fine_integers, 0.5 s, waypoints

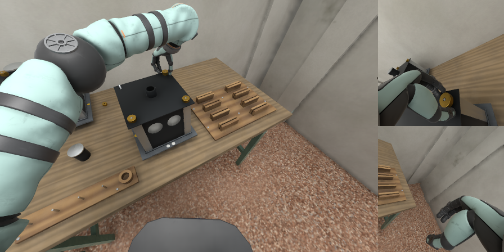R 442 -417 1123, 0 0 -100, 82 -57 0, 36, tips 12 15 104, 17 64 105, 4 64 105. L 674 118 998, 0 0 -100, -42 -91 0, 32, tips 12 -17 105, 18 -62 105, 4 -61 105. Base. Head 2 42. Camera 176 2 1300, 60 2 -80, 3 -100 -1
44175,-41689,112268,27837,14538,11,3585,1248,1526,10435,1739,6366,10540,375,6377,10535,67406,11754,99805,30655,-6747,-18,3226,1242,-1696,10478,1772,-6246,10532,355,-6119,10488,0,0,0,328,7297

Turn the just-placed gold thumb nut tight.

44255,-41772,112189,27867,14548,56,3569,1203,1461,10435,1736,6385,10542,378,6384,10532,67444,11647,99779,30663,-6771,-21,2229,1242,-2296,10478,1770,-5689,10530,355,-5719,10488,-40,56,2,346,7291
